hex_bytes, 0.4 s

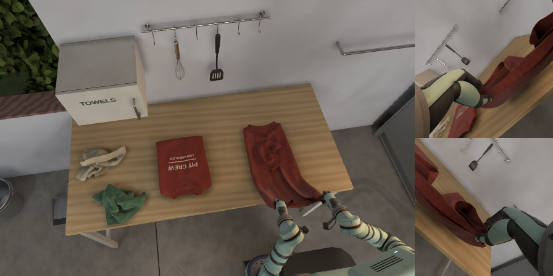R 529 1298 363, -5 95 31, -15 -31 94, 1, tips 12 31 105, 18 44 106, 3 45 107. L 320 1300 330, -4 95 31, 15 31 -94, 0, tips 13 -34 104, 18 -45 106, 4 -46 107. Base. Camera 2335, 0 89 46, 100 0 0

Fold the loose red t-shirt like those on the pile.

8097707D09FC8107FCFFF8008008008008008008008008007F488B7B86027DD7F6FFF800800800800800800800800800800800800
